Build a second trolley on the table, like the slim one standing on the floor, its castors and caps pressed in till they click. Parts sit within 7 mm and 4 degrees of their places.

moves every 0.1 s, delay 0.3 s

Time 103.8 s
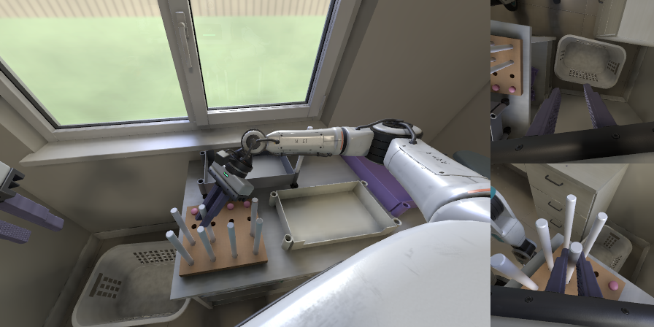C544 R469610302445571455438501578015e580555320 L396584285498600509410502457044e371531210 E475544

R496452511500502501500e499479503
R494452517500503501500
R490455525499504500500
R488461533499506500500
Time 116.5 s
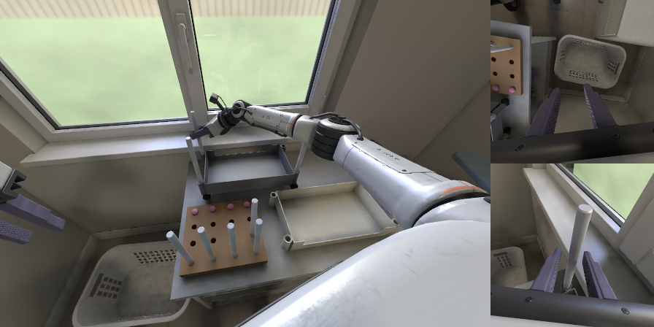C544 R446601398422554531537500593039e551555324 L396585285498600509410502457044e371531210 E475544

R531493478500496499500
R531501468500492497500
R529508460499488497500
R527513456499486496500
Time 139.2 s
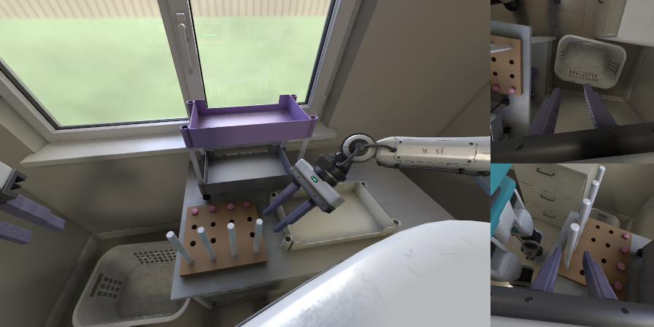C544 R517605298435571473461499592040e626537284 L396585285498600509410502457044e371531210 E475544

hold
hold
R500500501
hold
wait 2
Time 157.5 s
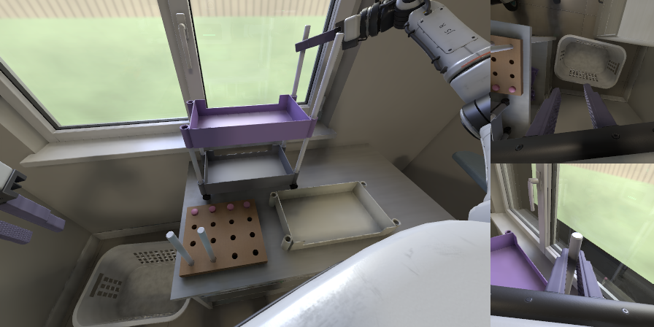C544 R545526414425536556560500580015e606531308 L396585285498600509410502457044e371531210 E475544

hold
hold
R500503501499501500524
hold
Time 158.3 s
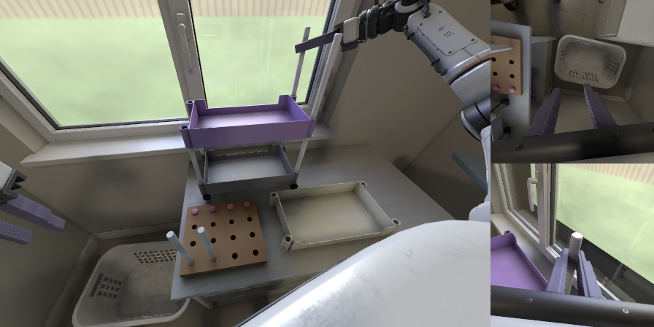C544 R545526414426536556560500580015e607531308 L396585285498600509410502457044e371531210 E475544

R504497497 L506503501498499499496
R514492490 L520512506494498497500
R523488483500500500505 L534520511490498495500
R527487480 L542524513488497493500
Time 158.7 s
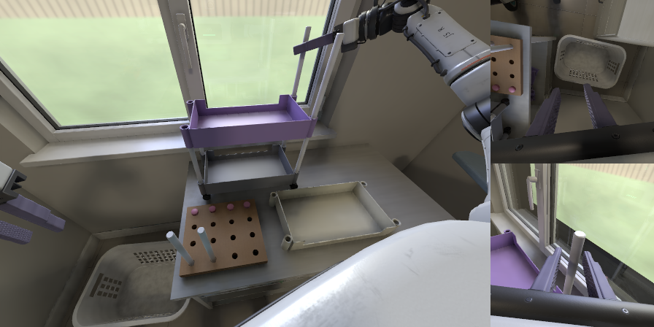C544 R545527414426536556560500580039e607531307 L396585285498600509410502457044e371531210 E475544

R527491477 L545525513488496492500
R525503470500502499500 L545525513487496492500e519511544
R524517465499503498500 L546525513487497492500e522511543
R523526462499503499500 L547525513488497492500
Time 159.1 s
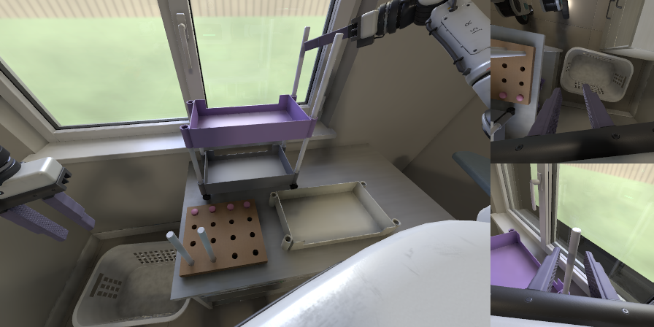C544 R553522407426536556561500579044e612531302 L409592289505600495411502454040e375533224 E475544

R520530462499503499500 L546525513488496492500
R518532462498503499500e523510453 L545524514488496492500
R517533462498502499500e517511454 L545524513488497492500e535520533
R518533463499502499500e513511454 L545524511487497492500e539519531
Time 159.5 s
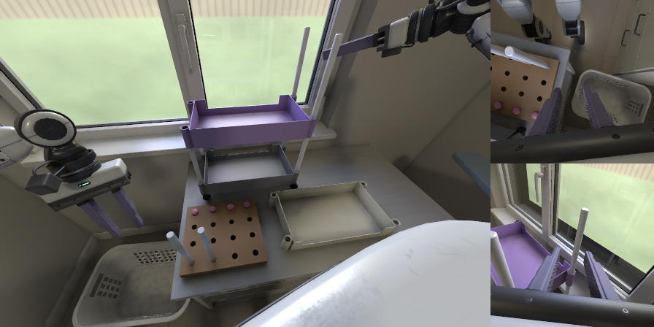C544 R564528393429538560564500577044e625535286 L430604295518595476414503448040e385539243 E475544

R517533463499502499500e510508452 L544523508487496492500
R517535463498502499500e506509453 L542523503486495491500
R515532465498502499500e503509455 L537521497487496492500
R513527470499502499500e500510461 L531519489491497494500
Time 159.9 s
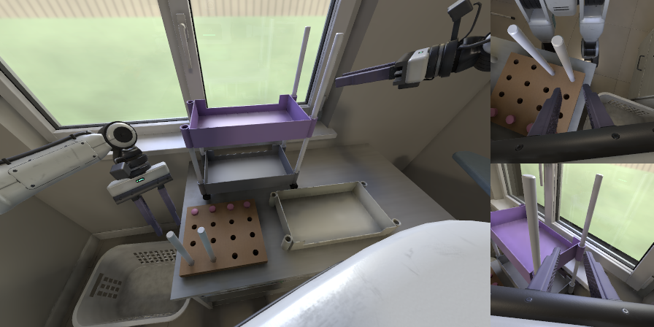C544 R572542376433540562568500573044e633539264 L450614300531586458418502443040e401548259 E475544

R510521477499501499500 L523515487495498497500
R505509489 L511508493
hold
L499500501500500500500
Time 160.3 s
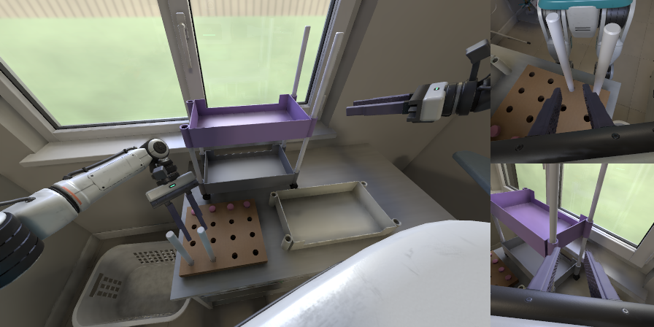C544 R579556361436541565571500570044e634543245 L467623298542572445421500439040e416558265 E475544

R499500500
hold
L503502496
L509506486501500500500
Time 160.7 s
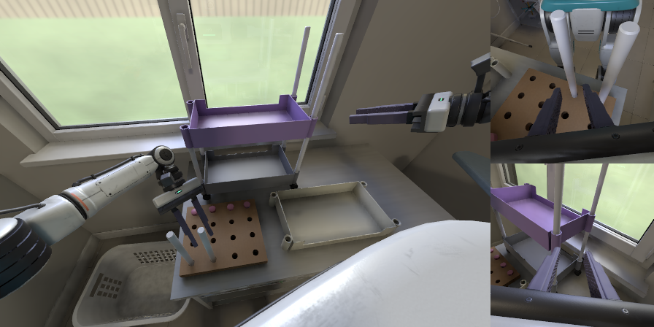C544 R580558358436542564571500570044e634544241 L469626296543570444421499438040e417560265 E475544

L515510479
L516512478
L514510483
L507505491500500499500
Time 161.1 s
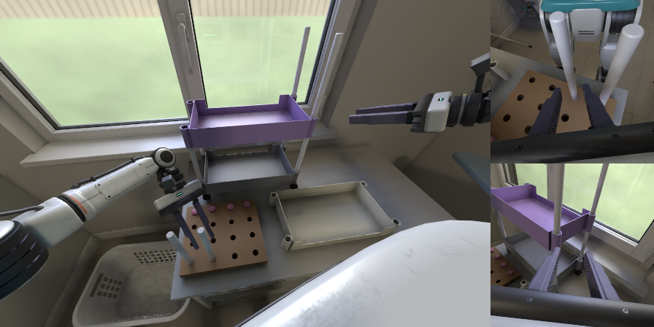C544 R580559358436542564571500570044e634544241 L471627294543571444421500438040e414561264 E475544

hold
L500500500
L501500500500500500460
hold
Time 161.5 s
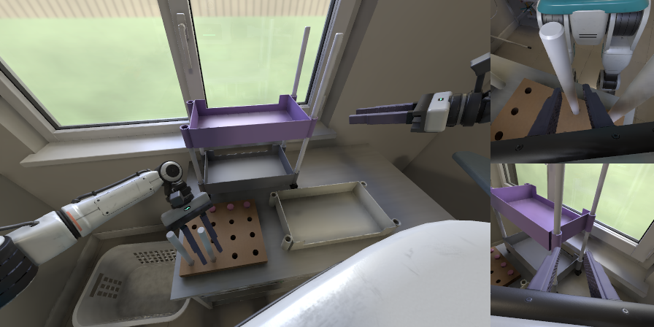C544 R580558358436542564571500570044e634544242 L477631286544571444421500438040e411565261 E475544

hold
hold
hold
hold
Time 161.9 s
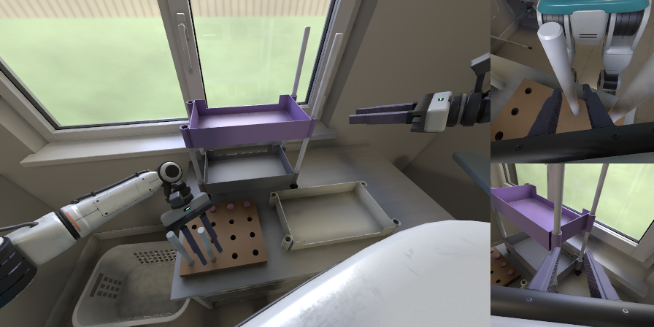C544 R580558358436542564571500570044e634544242 L477631286544571445421500438040e411565260 E475544

hold
hold
L500485500
L499470501e491484501
L499459503500498500500e489479501
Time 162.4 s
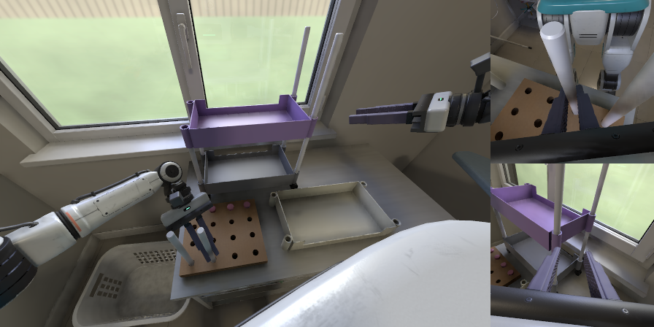C544 R580558358436542564571500570044e634544242 L477631286544571445421500438016e411565260 E475544

L499454505499496500500e489479500
L498451511499492500500e489478499
L497451517499488499500e489477499
L496452521499485499500
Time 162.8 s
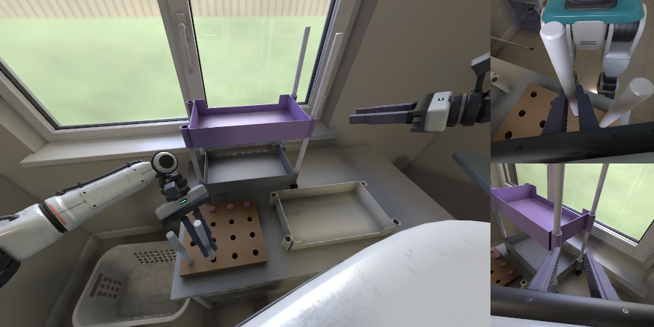C544 R580558358436542564571500570044e634544242 L477620287545571446422501437016e408559261 E475544

L495453524499484500500
L494454528499483500500
L494456530499482499500
L493458532500482499500e496477499
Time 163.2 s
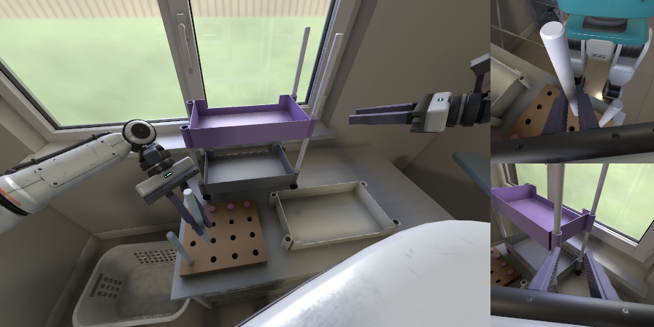C544 R580559358436542564571500571044e634544242 L476598294553570453434500425016e403550260 E475544

L492458533500482500500
L492459533500482500500
L492460533500482500500
L491459534500482500500
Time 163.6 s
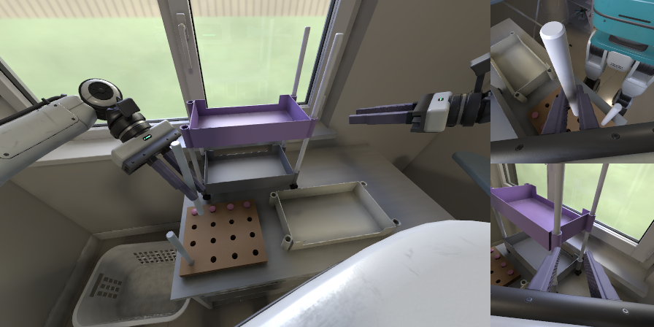C544 R580559358436542564571500570044e634544241 L473579307564570468456499410016e401540259 E475544

L491458533500482500500
L491460533500482501500e508474500
L491463533501481501500e508474501
L491467534501482500500e512478503
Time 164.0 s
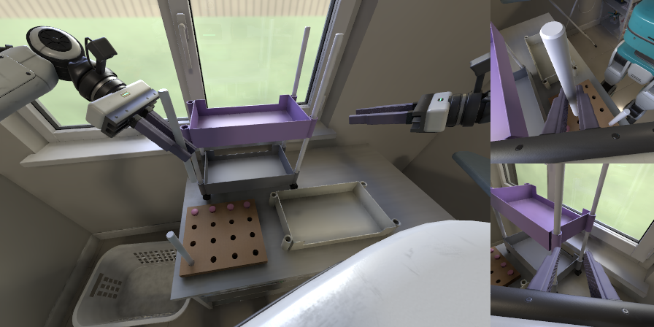C544 R580559358436542564571500570044e634544241 L469560322570570487483499402016e402531260 E475544

L490471536501482500500
L489476537500482501500
L490481536500482501500
L492492530501485500500
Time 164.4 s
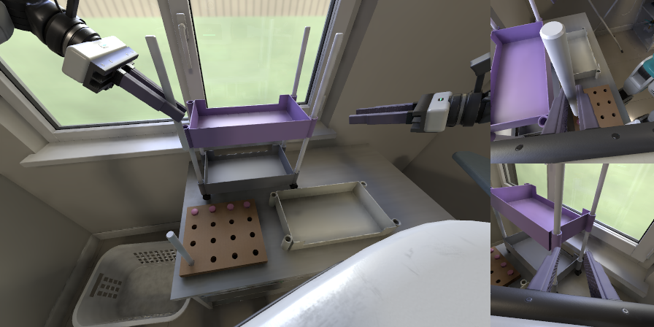C544 R580558358436542564571500570044e634544242 L465544336571570507510499401016e407520262 E475544

L493502523501490500500
L495504512501495500500
L499502504
hold
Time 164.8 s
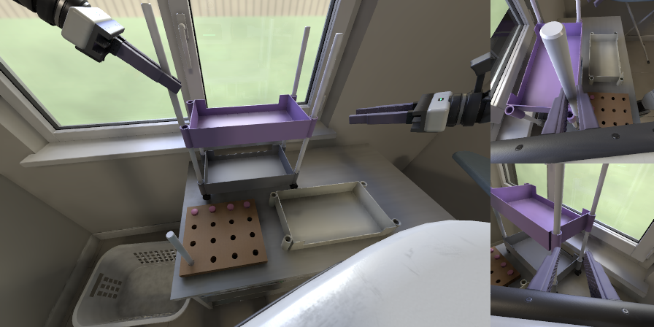C544 R580559358436542564571500570044e634544241 L461536351566571524535499406016e415514265 E475544

L500500500500500500500
hold
L501500500
L502504499
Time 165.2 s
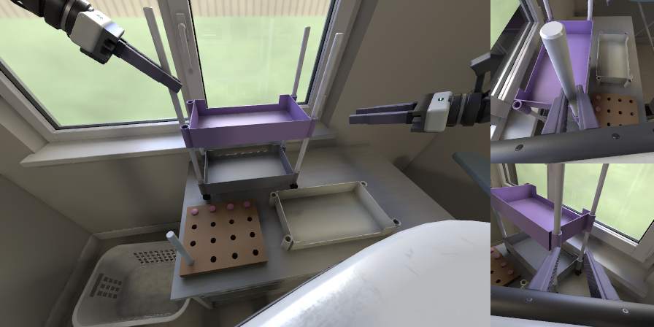C544 R580558358436542564571500570044e634544242 L460537355565571528539500408016e416515265 E475544

L502508500
L501510501
L501511500
L500513499
L499515500e491506496
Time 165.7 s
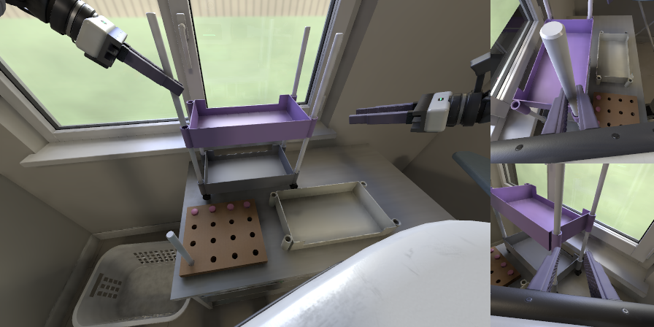C544 R580558358436542564571500570044e634544242 L460539355565571528539500408016e415516265 E475544

L500516500
L500515500
L500509500
hold
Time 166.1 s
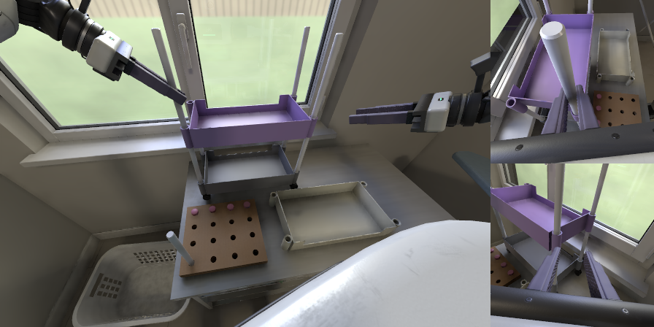C544 R580558358436542564571500571044e634544242 L460545355565571528539500408016e412519264 E475544

hold
hold
hold
hold
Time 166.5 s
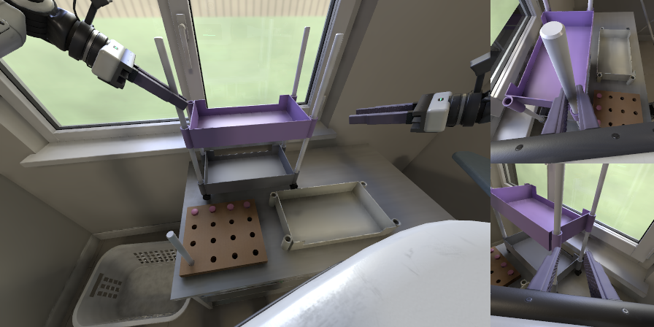C544 R580559358436542564571500570044e634544242 L460548355565570528539500408016e410521264 E475544

L500500500
hold
hold
hold
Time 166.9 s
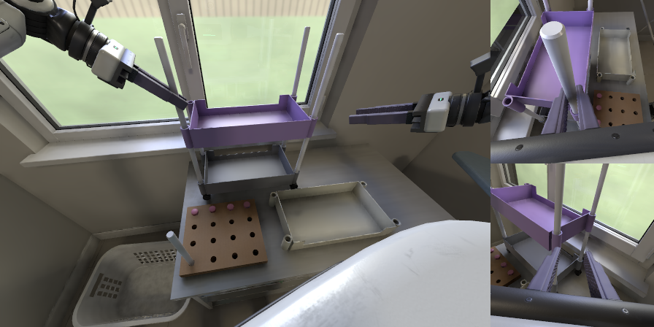C544 R580559358436542564571500570044e634544242 L460548355565570528539500408016e410521264 E475544

L500500500500500500524
hold
hold
hold
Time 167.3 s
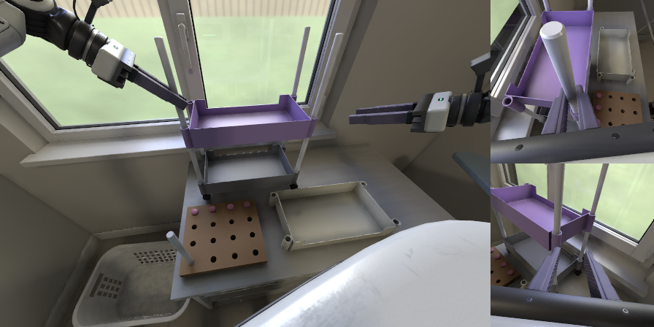C544 R580558358436542564571500570044e634544242 L460548355565571528539500408016e410521264 E475544

hold
hold
L496499499
L485494494
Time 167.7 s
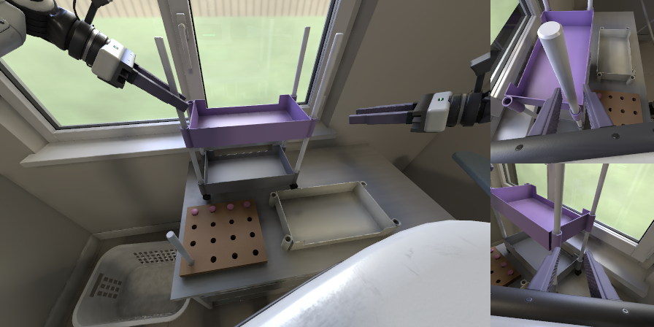C544 R580559358436542564571500570044e634544242 L460548355565571528539500408040e410521264 E475544

L474489489
L471488486500500499500
L475494484
L483508477501500497500
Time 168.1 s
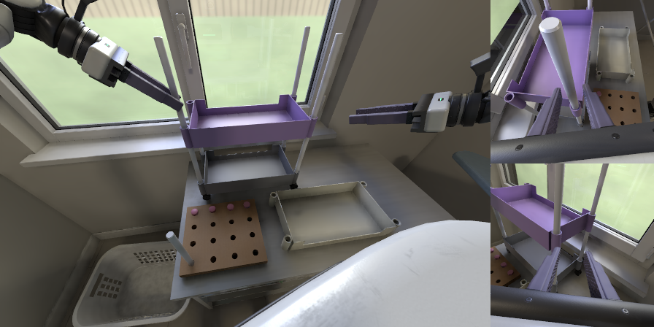C544 R580559358436542564571500570044e634544241 L456546353565571528539500408040e409521263 E475544

L491522471502500495500e456521465
L496532466503500494500
L500537464502500493500
L501538464502501493500
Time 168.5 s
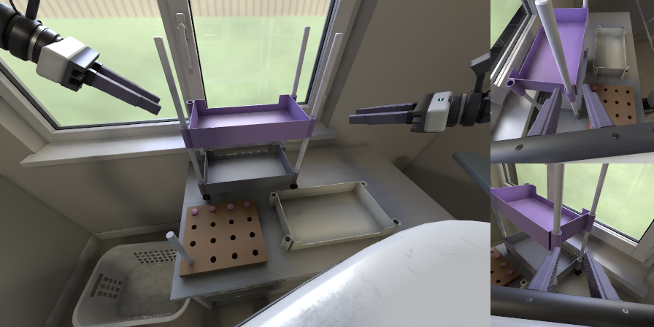C544 R580559358436542564571500571044e634544241 L446547344567568529540500408040e397523255 E475544

L501538464502501494500
L501539463502501495500e480524459
L501538464502501495500
L501538464502501495500
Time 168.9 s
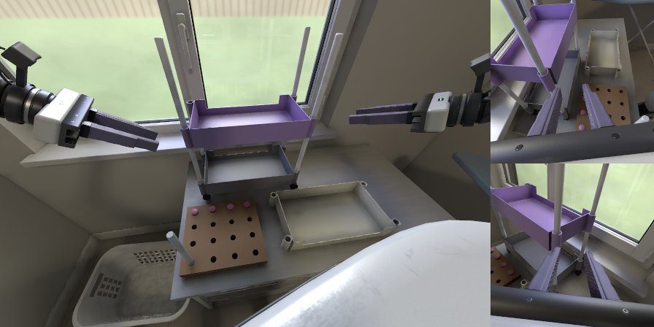C544 R580559358436542564571500571044e634544242 L446563329573560532540500408040e381536238 E475544

L501539464502501494500
L501539464502500494500
L501538465502500495500e496514462
L502538465502501495500e499513466
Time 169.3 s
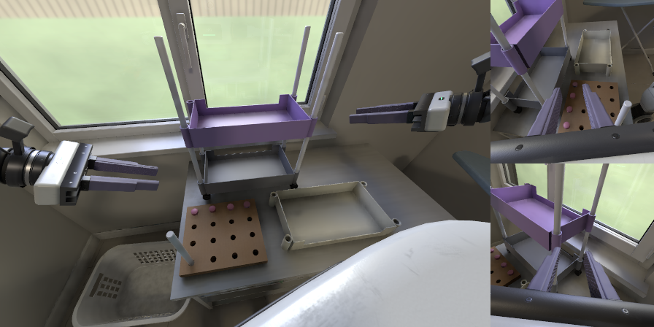C544 R580558358436542564571500571044e634544242 L446579313578553534540500408040e374546220 E475544

L502539465502501494500e501513468
L503539465502500494500e502512469
L505537468502500494500e503511474
L510531477502500495500
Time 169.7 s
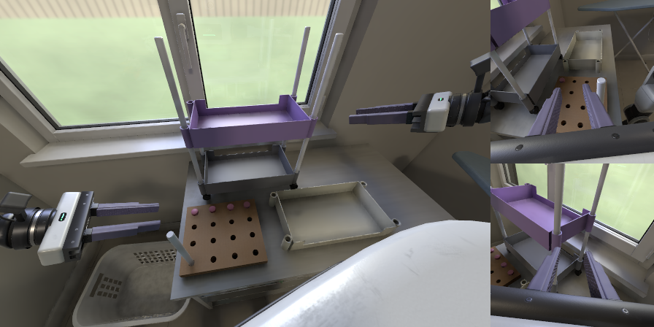C544 R580559358436542564571500571044e634544242 L447597297582545535540500408040e372554203 E475544

L511524488502500497500
L507512495
L502503499
hold
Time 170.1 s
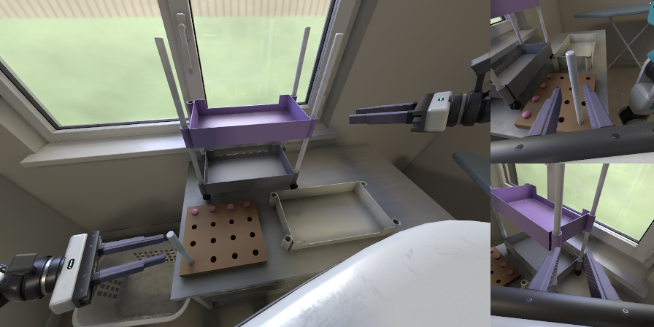C544 R580558358436542564571500571044e634544242 L449610286585537537540500408040e373559193 E475544

hold
L512506505500501500500
L523511510
L526513511
L522511510
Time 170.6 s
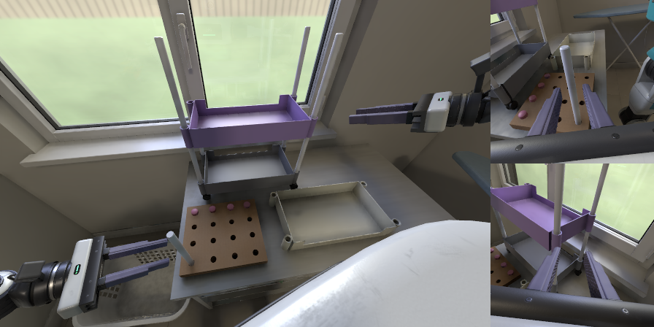C544 R580558358436542564571500570044e634544242 L451613285585536537540500408040e374561192 E475544

L513506506
hold
L499500500
L499500500500500500461
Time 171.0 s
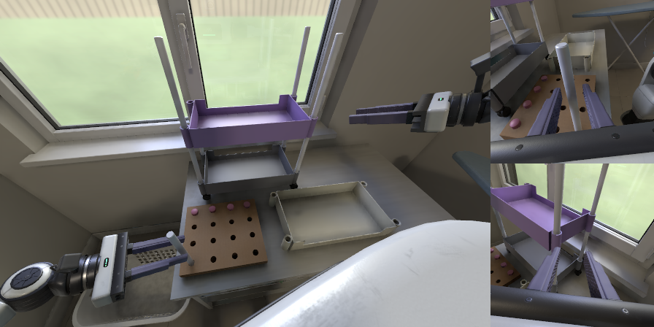C544 R580558358436542564571500570044e634544242 L461618289586536537539500408040e376568199 E475544

hold
L500500500
hold
hold
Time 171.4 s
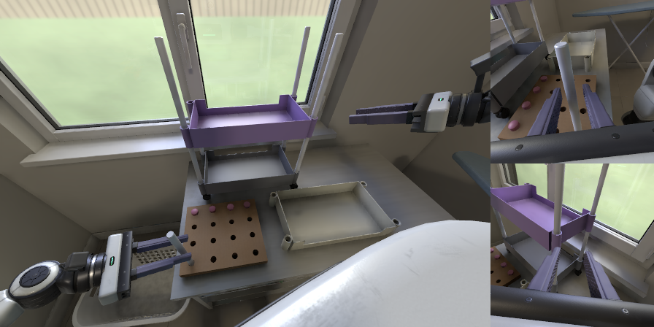C544 R580558358436542564571500570044e634544242 L462619289586536537539500408040e376568200 E475544

hold
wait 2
L500485500e496490500
L500470501e493482499
L499460504e492479500
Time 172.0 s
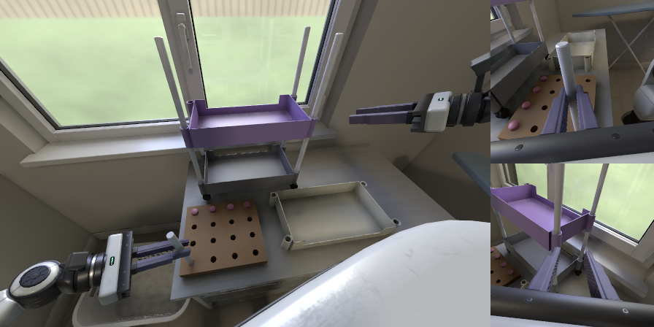C544 R580558358436542564571500570044e634544242 L462619289586536537539500408016e376568200 E475544

L497455510500498500500
L495453519499496499500
L493455527499495499500
L492458533500494499500
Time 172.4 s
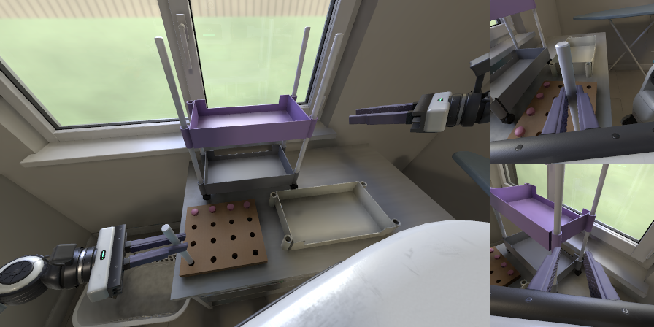C544 R580559358436542564571500570044e634544242 L462608290586536537540500408016e374562200 E475544

L490460536500493500500e498484518
L489462539500492500500e499483521
L489464541500491500500e501484524
L489467542500491499500e502485524
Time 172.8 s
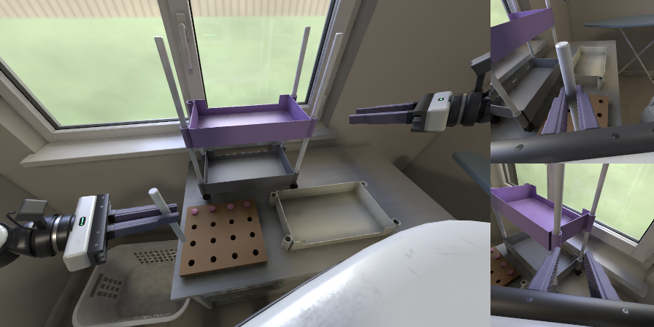C544 R580558358436542564571500570044e634544242 L459588301583536543546499411016e372555204 E475544

L488468543500491500500
L488469544500491500500
L488470545500492500500
L488471545501492500500e509484528
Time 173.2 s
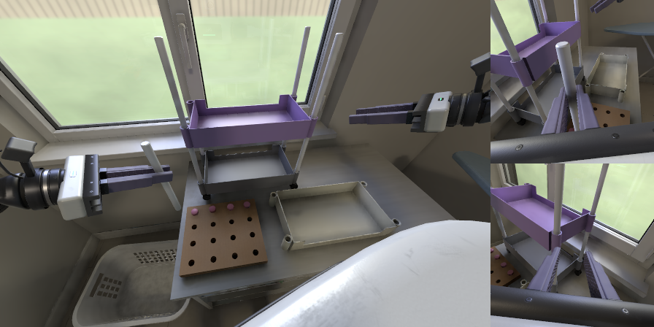C544 R580558358436542564571500570044e634544241 L454572319577536552557498418016e372548215 E475544

L488471545501492500500e511482529
L489471545500492500500e514482529
L490471545500492500500e516482530
L492470545501492501500e519479531
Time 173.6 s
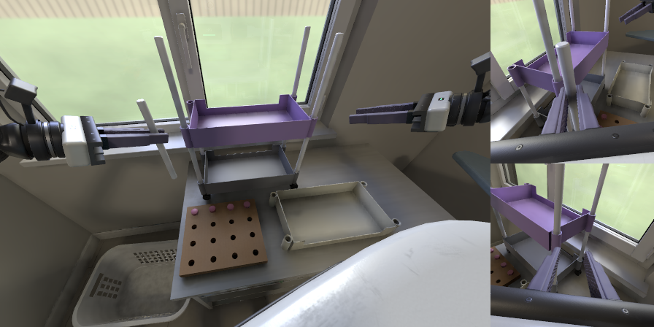C544 R580558358436542564571500570044e634544241 L449559339570537561566498425016e376541227 E475544

L494470545501492501500e522479530
L497470545501492500500
L500470546501491500500
L504471547501489500500
